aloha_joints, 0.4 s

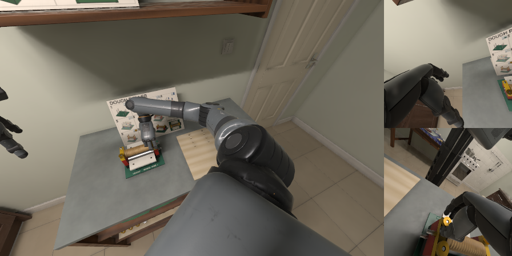R joints 41 50 -40 79 98 -103 -109, 518 -272 132, 0 0 -100, -76 65 0, 28, tips 17 25 123, 26 70 125, 6 69 124, -13 40 67. L joints 92 57 -67 92 -107 79 -124, 604 57 431, 0 0 -100, -100 0 0, 96, tips 17 13 122, 29 -106 123, 6 -107 125, -18 -107 121. Torso joints 756. Base. Head -53 47. Camera 98 -64 710, 41 -54 -73, -80 -61 0
[1.607, 1.002, -1.168, 1.605, -1.873, 1.380, -2.165, 1.00, 0.017, 0.013, 0.122, 0.029, -0.106, 0.123, 0.006, -0.107, 0.125, -0.018, -0.107, 0.121, 0.723, 0.874, -0.696, 1.377, 1.713, -1.799, -1.904, 0.29, 0.017, 0.025, 0.123, 0.026, 0.070, 0.125, 0.006, 0.069, 0.124, -0.013, 0.040, 0.067, 0.756, 0.000, 0.000, 0.000, -0.920, 0.820]

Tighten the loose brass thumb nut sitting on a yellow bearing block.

[1.609, 1.001, -1.167, 1.608, -1.874, 1.383, -2.162, 1.00, 0.017, 0.013, 0.122, 0.029, -0.106, 0.123, 0.006, -0.107, 0.125, -0.018, -0.107, 0.121, 0.635, 0.925, -0.620, 1.454, 1.741, -1.671, -1.696, 0.04, 0.017, 0.030, 0.123, 0.024, 0.063, 0.125, 0.006, 0.063, 0.124, -0.013, 0.040, 0.066, 0.756, 0.000, 0.000, 0.000, -0.920, 0.820]
